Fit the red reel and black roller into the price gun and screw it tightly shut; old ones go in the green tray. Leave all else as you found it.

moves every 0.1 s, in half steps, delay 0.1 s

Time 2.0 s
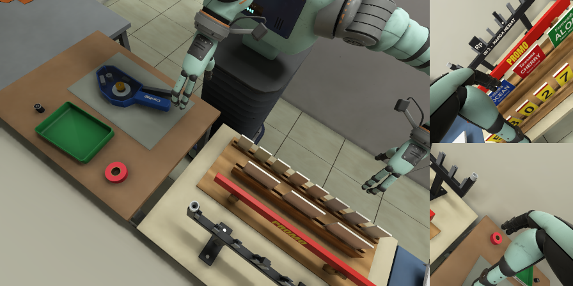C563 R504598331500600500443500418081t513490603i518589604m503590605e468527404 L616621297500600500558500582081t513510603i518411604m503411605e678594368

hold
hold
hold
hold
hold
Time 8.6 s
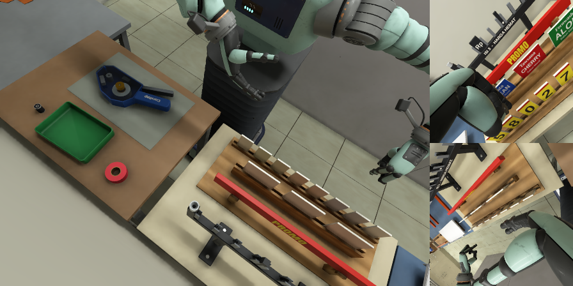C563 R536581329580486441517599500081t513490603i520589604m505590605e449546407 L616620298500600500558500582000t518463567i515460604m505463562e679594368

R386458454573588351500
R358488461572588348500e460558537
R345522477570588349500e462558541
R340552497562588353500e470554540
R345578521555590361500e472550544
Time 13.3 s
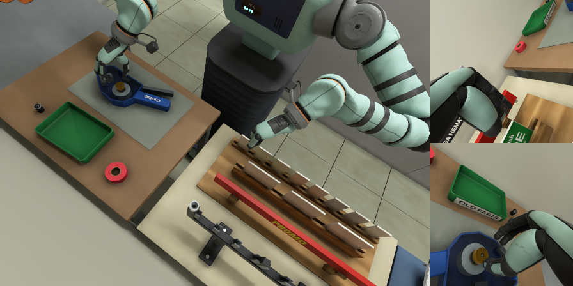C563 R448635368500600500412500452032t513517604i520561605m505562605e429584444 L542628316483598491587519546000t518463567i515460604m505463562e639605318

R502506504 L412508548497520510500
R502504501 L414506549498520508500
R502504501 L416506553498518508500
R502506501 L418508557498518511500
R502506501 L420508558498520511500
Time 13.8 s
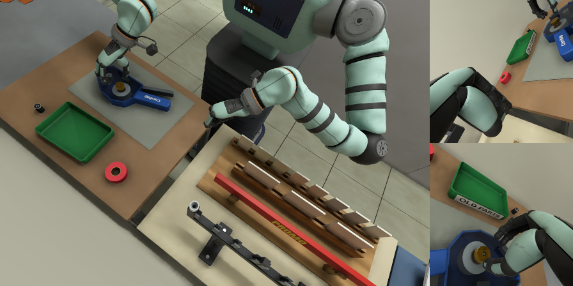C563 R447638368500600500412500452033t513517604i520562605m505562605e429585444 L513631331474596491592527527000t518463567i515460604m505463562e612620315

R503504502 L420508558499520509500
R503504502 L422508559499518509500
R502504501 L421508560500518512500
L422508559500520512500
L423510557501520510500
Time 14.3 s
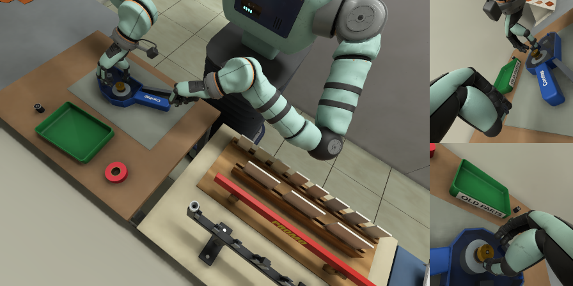C563 R447640369500600500412500452033t513517604i520562605m505562605e429586444 L490634348465594496593535509000t518463567i515460604m505463562e589627320

L430520552502516508500
L439530545502514508500
L461540528500510507500
L485546510
L500538500
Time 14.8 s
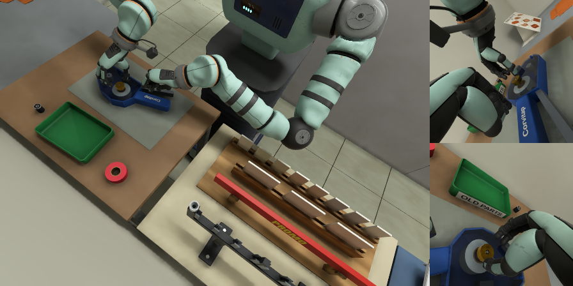C563 R447640369500600500412500452033t513517604i520562605m505562605e429586444 L471641362459591501591541495000t518463567i515460604m505463562e575630328

L504524498
L504512498
R502498501
hold
hold
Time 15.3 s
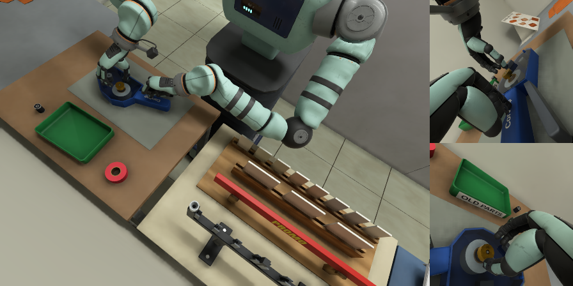C563 R447640369500600500412500452033t513517604i520562605m505562605e429586444 L471648362458591502591542495000t518463567i515460604m505463562e576633330

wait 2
R504496500
R505496499 Li500499500
hold
Li500498501
R503496499 Li500498501
Li499497501
L502500501
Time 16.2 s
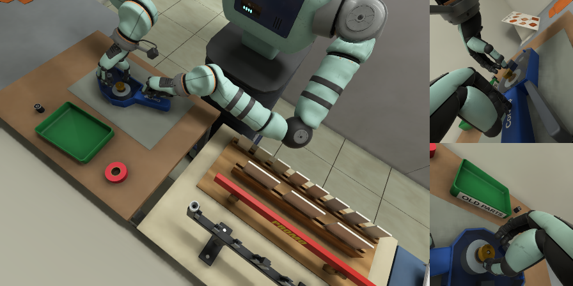C563 R447640368500600500412500452033t513517604i520562605m505562605e429587443 L471648362458591502591542495000t518463567i515460605m505463562e577633330

L502504501
L502510501
L502514501
L500514500
L498516499i500501499
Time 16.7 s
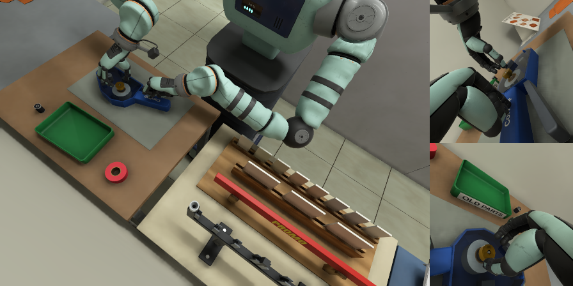C563 R448640368500600500412500452033t513517604i520562605m505562605e429587443 L472648362457590502590543495000t518463567i514457605m505463562e577634331

Li500502499
L498518499
Li500504499
hold
Li501505499
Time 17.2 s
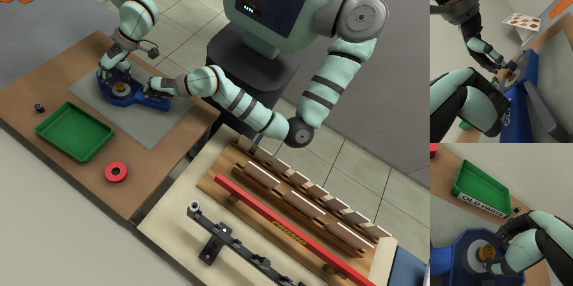C563 R448640368500600500412500452033t513517604i520562605m505562605e429587443 L472648362457590502590543495000t518463567i514457606m505463562e577634330

hold
Li501505498
R497502501 Li501506498
R497512501
R497520501t500504500i500495500m500496500 Li501505498
R497524501m500495500 Li501506498
R500520500t500501500i500499500m500499500 Li501507498
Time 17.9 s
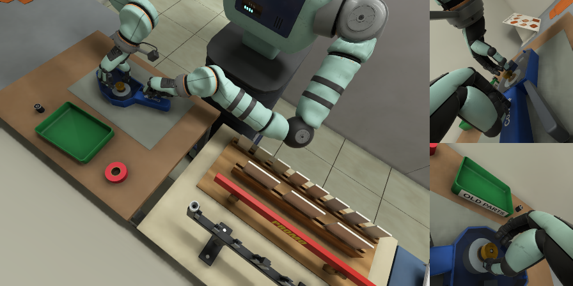C563 R447643368500600500412500452031t513517604i520561605m505561605e430588443 L471648362457590502590543495000t518463567i514457605m505463562e577634330

Rt500506499i500497499m500498499 Li501508497
R500500500t500502500i500499500m500499500
Rt500504499i500496499m500497499 Li501506498
Rt500508498i500495499m500496499 L500518500
Rt501513496i499493498m500494498
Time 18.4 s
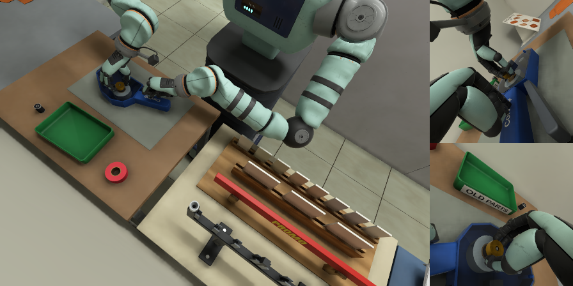C563 R447646368500600500412500452023t513521604i520557605m505557605e430590443 L471648362457590502590543495000t518463567i514459605m505463562e577634331

Rt501511497i499495499m500496499
Rt501511497i499494499m500496499
Rt501512497m500496499
hold
Rt501514497i499493498m500495499
Ri499492498
R498498499500498500500t502514496
R498498499500464500500 Li501506498
R498498499500422500500
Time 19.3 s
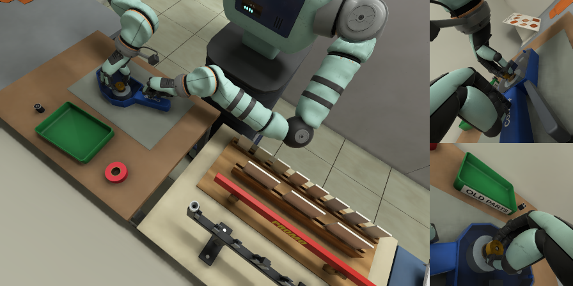C563 R447646368500600500413500451018t513523604i520554605m505553604e430590444 L471648362457590502590543495000t518463567i514459605m505463562e577634331

R499498502498402499500
R500498500498398499500 Li501507497
R500498500500404500500
R500498500500412500500
R498498499498418499500 Li501506498
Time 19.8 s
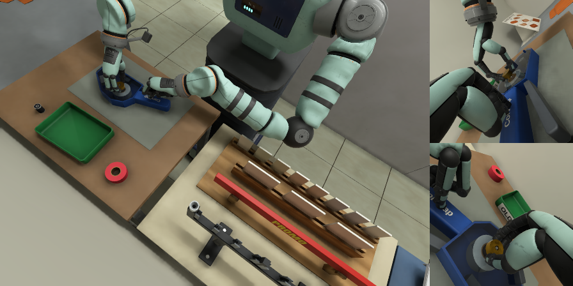C563 R447646368500600501479501402018t514524604i520555605m505553604e430584459 L471648362457590502590543495000t518463567i514459605m505463562e577634331

R498498499498424499500
R498498499498426499500 Li501505498
R499498497500422500500 Li501506497
R501498498500416500500
R500498500500410500500t499514496i499491497m500495498
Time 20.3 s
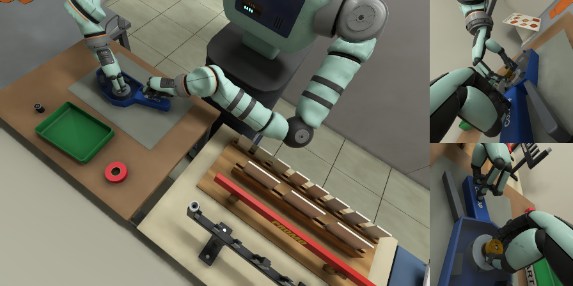C563 R447646368500600500551500414018t515524604i520555605m505553604e430583457 L471648362457590502590543495000t518463567i514459605m505463562e577634331

R501498498500404500500 Li501505498
R501498498500398500500e503522419
R501498498500392500500 Li501504498
R502498501500392500500t499511497i499492498 Li501503498
R500498500502420501500t500504499i499496499m500498499
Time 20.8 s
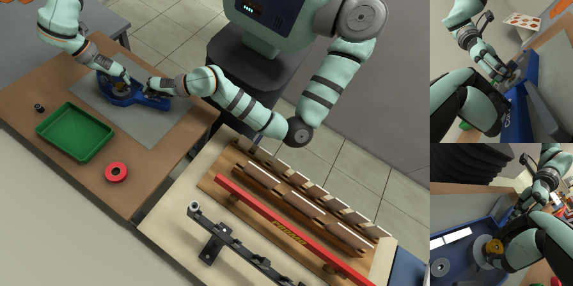C563 R447646368500600499600500490017t514525604i520556605m506554605e430591438 L471648362457590502590543495000t518463567i514459605m505463562e577634331

R500498500502456501500t501500500i500501500m500501500 Li500503499
R500498500502516501500t501499500i500501500 Li500502499
R499498502502574501500t500498500i500502500m500501500
R499498502500600500500t500498500i500502500m500502500e487490583 L500520500
R499498502498606499500t500496500i500504500m500505500 Li500502499
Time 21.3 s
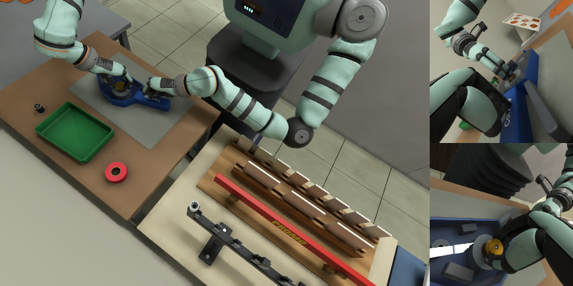C563 R447646368500600500600500502022t514522604i520558605m506556605e431591435 L471648362457590502590543495000t518463567i514459605m505463562e577634331

R499498502500604500500t500495500m500506500
R500498500500600500500t499496500i500503500m500505500 Li500501499
R500498500498592499500t499497500
R500498500497586498500 Li500501499
R500498500498580499500 Li500501499
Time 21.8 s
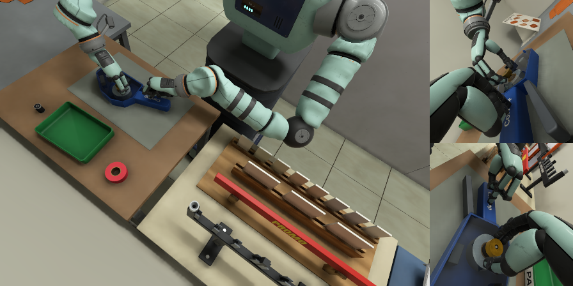C563 R447646368499600501559501419032t513517604i520562605m506562605e430585456 L471648362457590502590543495000t518463567i514458605m505463562e577634331

R503498499498574499500 Li500501499
R503498499500574500500 Li500500499
R502498501501578498500t500502500i500498500m500499500
R500498500498586499500t500503500
R499498497499592502500t500501500
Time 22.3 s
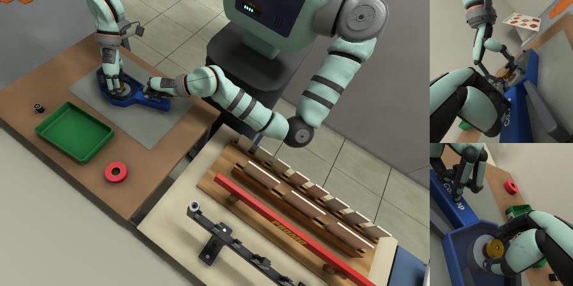C563 R447646369501600501489501401033t513517604i520562605m506563605e430581460 L471648362457590502590543495000t518463567i514458605m505463562e577634331

R499498497500600500500t500504500i500495500m500494500
R498498499500602500500i500495500m500490500e498526425
R500496500499578502500i500494500m500495500 Li500499500
R501496498501542503500t500499500i500495500m500495500
R500500500502484501500t500504499i499498499m500499499
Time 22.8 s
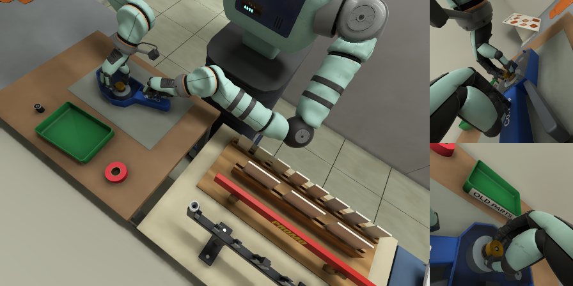C563 R447646368501600499417500444022t513521604i520556605m506555605e429588446 L471648362457590502590543495000t518463567i514458605m505463562e577634331

R499502502503428499500t500510498i499496498m499496498
R498500503501402498500t501515496i499495498m499494497
R497498501500398500500i499494498
R497498501499404502500t500513497i499492498m500493498
R496498500498412499500t499513497
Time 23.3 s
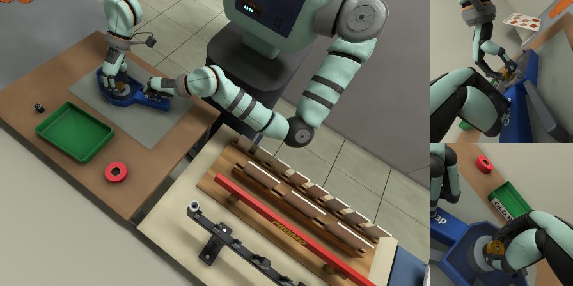C563 R447646368500600501462501407018t514524604i520554605m505554605e430584457 L472648362457590502590543495000t518463567i514458605m505463562e577634331

R497498498498420499500 Li500499500
R497498498498424499500
R497498498498424499500
R497498498498422499500
R497498498498416499500
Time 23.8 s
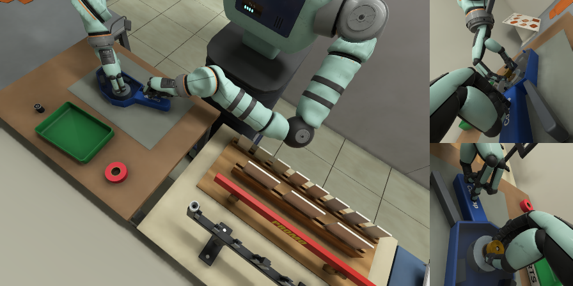C563 R447646368500600500537500407018t514524604i520554605m505554605e430581458 L472648362457590502590543495000t518463567i514457605m505463562e577634331

R497498498500410500500t498513496m500493497
R498498496500404500500
R498498496498398499500e503522419
R499498497498394499500
R499498497500394500500t498511497i499493498m500494498
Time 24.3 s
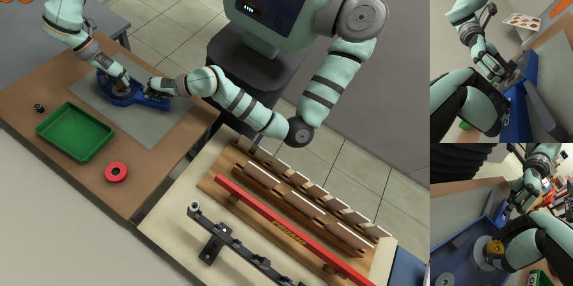C563 R447646368500600500595500470018t514524604i520554605m506554605e430589443 L472648362457590502590543495000t518463567i514457605m505463562e577634331

R500498496500418500500t499505499i500497499m500497499
R500498496500454500500t501500500i500501500m500501500
R499498497500516500500t500499500i500501500
R498498499500574500500t499498500i499502500m500502500
R499498502498600499500t499498500i499502500m500502500e486488584
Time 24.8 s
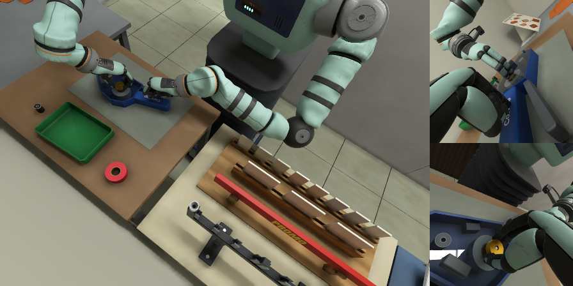C563 R447646368500600500598500519021t515523604i521556605m506556605e432590431 L471648362457590502590543495000t518463567i514457605m505463562e577634331

R497498501498606499500t500496500i500504500m500505500
R498498499498604499500t499495500i500505500m500505500
R498498499498598499500t499496500
R500498500499590497500 Li500498500
R500498500498584499500
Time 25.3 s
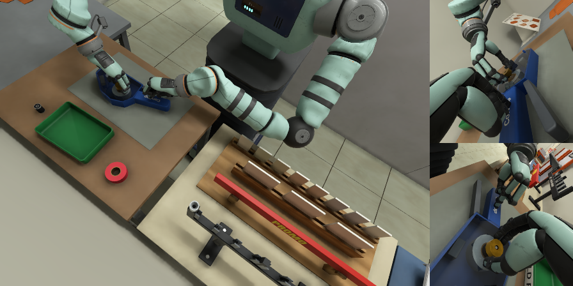C563 R447646368499600500572501430031t514518604i520561605m506561605e429585453 L471648362457590502590543495000t518463567i514457605m505463562e578634331

R500498500498580499500
R500498500498574499500
R502500501501574498500
R500500500501578498500t499502500i500498500m500498500
R498498499500586500500t500504500
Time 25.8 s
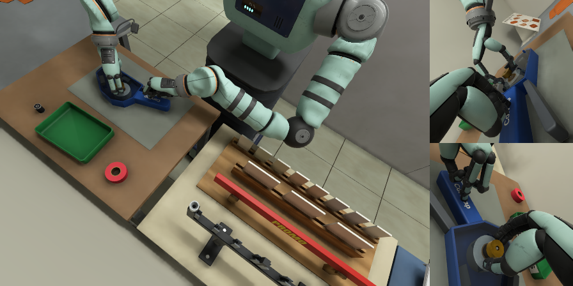C563 R447646368500600501504501400032t513517604i520562605m506562605e430579459 L472648362457590502590543495000t518463567i514457605m505463562e577634331

R498498499499594502500t500501500i500499500m500499500
R498496499499600502500t500505500i500495500m500495500
R498496499500602500500e498524425
R498498499499578502500t500504500i500495500m500495500
R499498497501546503500t500504500i500495500m500495500
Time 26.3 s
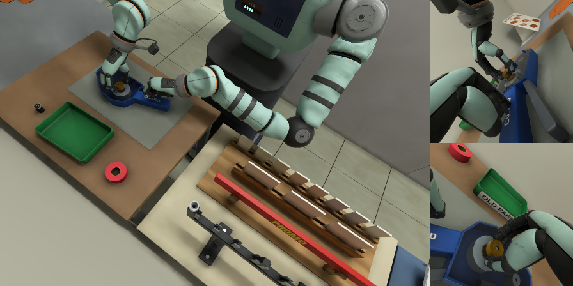C563 R447646369501600500424501435023t513522604i520557605m506557605e429585448 L472648362457590502590543495000t518463567i514457605m505463562e577634331

R500500500502522501500t500504499i500498499m499498499
Rt502510497i499496499m499497498
Rt503516495i499494498m499494497
hold
R498498499500498500500t503515496i499492498m500493498
